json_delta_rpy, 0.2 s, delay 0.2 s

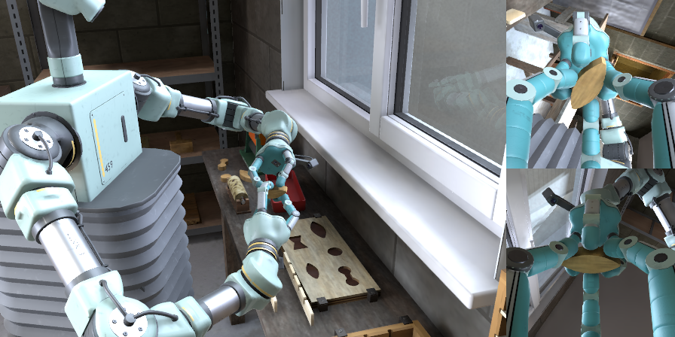R 443 30 980, 0 97 26, -96 -7 26, 32, tips 0 -23 147, 19 12 146, -23 14 147. L 440 45 995, 7 -97 -25, 71 -13 69, 28, tips 0 22 146, 20 -12 146, -19 -10 146. Base. Camera 596 -927 1472, -18 90 -40, 98 18 -4

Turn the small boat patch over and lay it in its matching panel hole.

{"right": {"grip": 0.35, "index": {"index_x": 1.1, "index_y": 0.4, "index_z": 0.0}, "middle": {"middle_x": 1.6, "middle_y": -1.6, "middle_z": 0.0}}, "left": {"grip": 0.10}}
